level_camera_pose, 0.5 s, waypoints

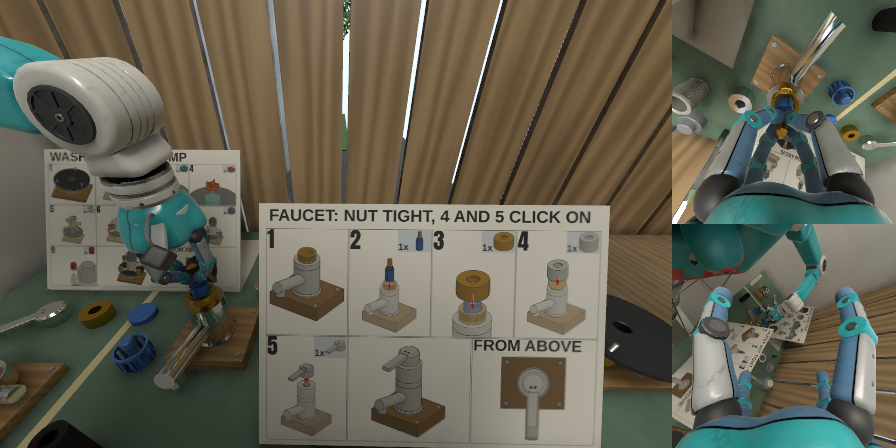R 178 -164 108, -90 43 7, -1 -18 98, 126, tips 0 -73 123, 72 0 123, 0 72 123, -72 0 123. L -200 233 248, -1 99 10, -24 10 -97, 5, tips 0 6 122, 8 0 122, 0 -12 124, -9 0 122. Base. Camera 396, 0 52 85, 100 0 0
R545459277410543507499482598126t500500500i500500500m500500500r500500500 L450558312499599510476510403005t500500500i500500500m500500500r500500500 B500500500

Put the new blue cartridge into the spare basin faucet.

L450560312500599510476510403000t500501501
